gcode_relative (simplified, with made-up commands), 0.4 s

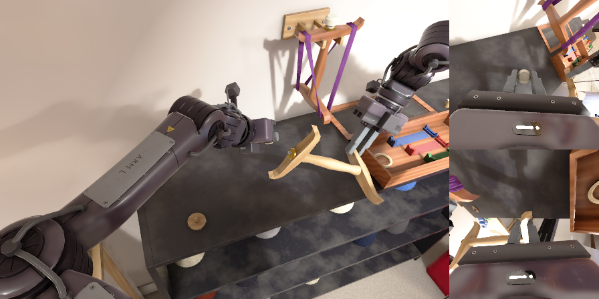R 483 -197 1126, -18 53 -83, -30 -83 -47, 14. L 579 -9 1145, 31 -68 -67, -57 -69 44, 28. Base. Camera 130 251 1661, 64 -21 -74, -33 -94 -2

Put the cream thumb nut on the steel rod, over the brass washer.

T1 G91 G1 X-0.1 Y0.3 Z0.1 A0.0 B0.0 C0.0 S0.0
T2 G91 G1 X-63.0 Y39.4 Z54.5 A-19.9 B10.9 C2.9 S0.0
